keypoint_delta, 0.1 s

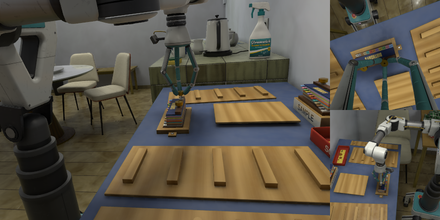R 36 194 752, 0 100 0, 83 0 55, 18, tips 0 -17 199, 13 7 199, -13 7 199. Camera 1084, -3 32 95, 100 8 0

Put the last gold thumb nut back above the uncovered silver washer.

R501504501513500507488500491t500509497i489493496m510493496
